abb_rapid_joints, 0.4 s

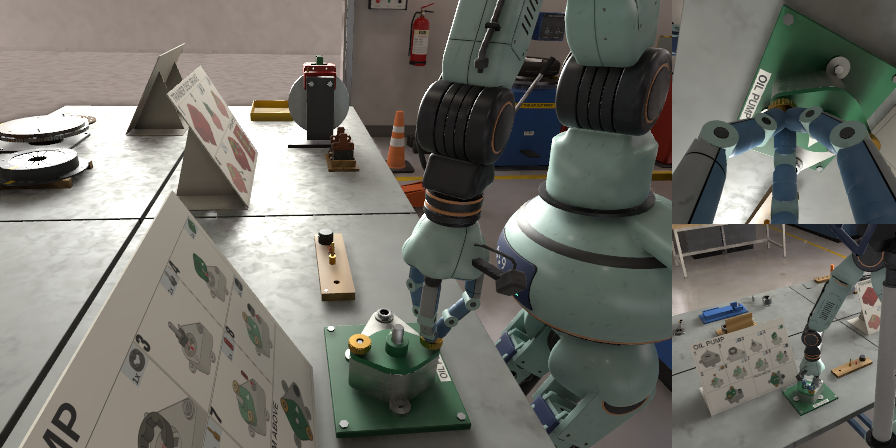R joints -39 22 130 -11 22 51, 270 236 97, 0 0 -100, 100 -2 0, 0, tips 0 -6 147, 7 4 147, -6 5 147. Torso joints 292. Base. Camera 416 678 456, -5 -89 -45, -100 4 2
MoveAbsJ [-39.4,22.3,130.3,-11.5,22.3,51.0], vmax, fine, tool0;
g_MoveTo 0.0;
Set_thumb [0.0,-6.3,147.1];
Set_index [6.7,4.4,147.3];
Set_middle [-6.5,4.8,147.0];
Set_torso [292.4];
Set_base [0.0,0.0,0.0];

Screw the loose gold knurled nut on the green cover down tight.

MoveAbsJ [-39.5,22.6,130.0,-11.5,22.6,-0.2], vmax, fine, tool0;
Set_thumb [0.0,-1.7,144.6];
Set_index [1.2,1.0,144.6];
Set_middle [-1.9,1.4,144.4];
Set_base [0.0,0.1,0.0];
